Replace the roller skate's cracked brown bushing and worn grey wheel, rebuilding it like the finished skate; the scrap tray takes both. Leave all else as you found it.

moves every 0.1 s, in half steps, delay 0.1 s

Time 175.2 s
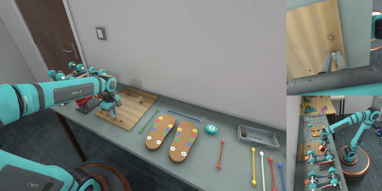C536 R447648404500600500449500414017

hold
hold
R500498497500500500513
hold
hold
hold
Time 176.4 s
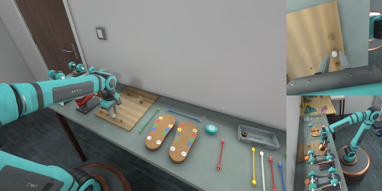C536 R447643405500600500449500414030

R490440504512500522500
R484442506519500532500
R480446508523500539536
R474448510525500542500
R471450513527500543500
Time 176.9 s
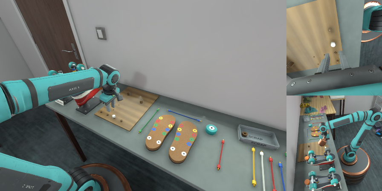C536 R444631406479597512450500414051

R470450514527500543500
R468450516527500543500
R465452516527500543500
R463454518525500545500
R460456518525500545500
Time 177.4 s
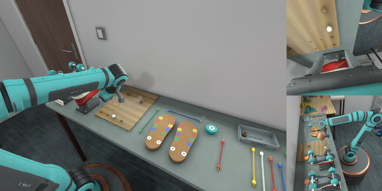C536 R437622410451582529450501414066

R458456520525500545500
R458458520527500543500
R457458521527500543500
R457462521527500543500
R457464521525500545500
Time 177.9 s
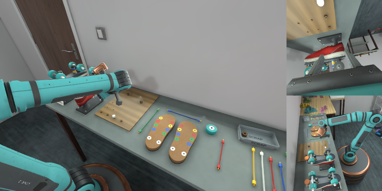C536 R429613414429557542449501414066

R457466521527500543500
R455466522527500543500
R454468521527500543500
R455472522525500545500
R457474521524500543500
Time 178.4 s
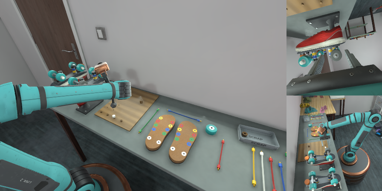C536 R420607419417524550449501414066

R458478522523500539500
R454482524519500532500
R452488525513500520500
R450492525508500512500
R452496525
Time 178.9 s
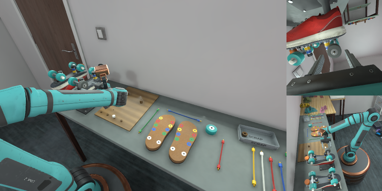C536 R411604424414501551449501414066

R454498524
R464498520
hold
hold
hold
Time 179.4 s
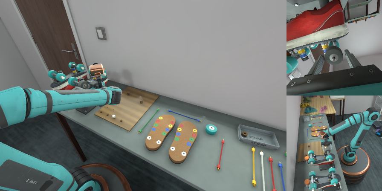C536 R404604428414500551449501414066

R500498497500500500460
R500498497500500500460
R499498499500500500460
R499498499500500500490
R499498499500500500490
R500498497500500500490
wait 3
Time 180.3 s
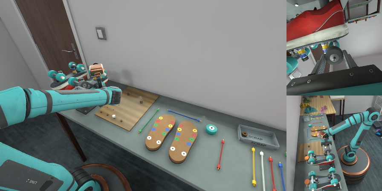C536 R404604428414500551449501414053

hold
R516498488
R535498476
R558498463
R572498455
R590498447500502497500
R603498440499504496500
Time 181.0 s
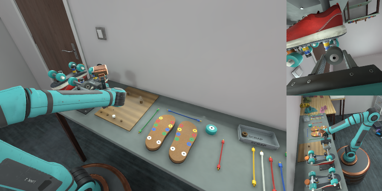C536 R413604423414500552448501414053

R617498438495512491500
R626500435492518488500
R631502438489528483500
R632502443485534478500
R634502447481538477500
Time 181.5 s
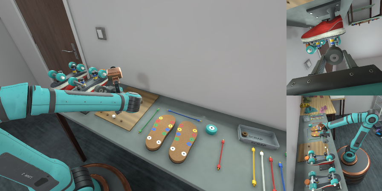C536 R438604410421508561439502421053

R634502450480540478500
R635502451480542478500
R636500453478542479500
R639500453477542481500
R640498454475542482500
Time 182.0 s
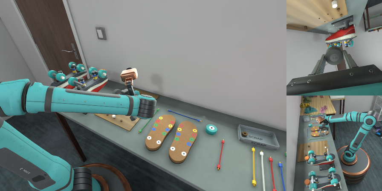C536 R465605400444528578420502441053

R642500456474542483500
R642500456472542485500
R642500456474542486500
R642498456472544488500
R643498457472544490500
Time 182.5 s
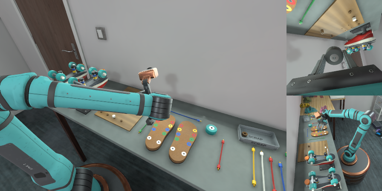C536 R494605391471548583406502465053

R643498460471544492500
R643498460472542493500
R644498462470542495500
R644498462472544496500
R644498462472544499500
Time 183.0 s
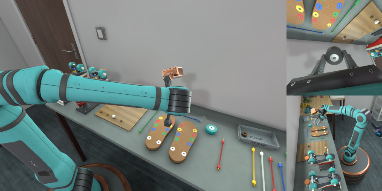C536 R523606383496565576400502493053

R643498463473544500500
R643498463472544502500
R641500464472542505500
R641500464471542507500
R640502466473542509500
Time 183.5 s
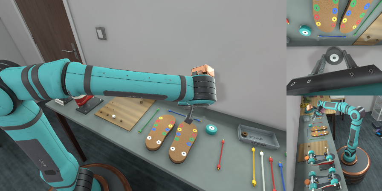C536 R552606376515579560403501523053

R640502468473544509500
R638504470474542510500
R638506470474542513500
R637508471475542515500
R638510473477542516500
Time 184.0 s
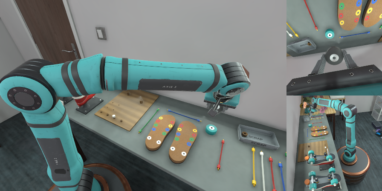C536 R581608369521590539413499550053

R635512475478542518500
R631516477479540519500
R625522479481540521500
R621528480482538522500
R618536483485536522500
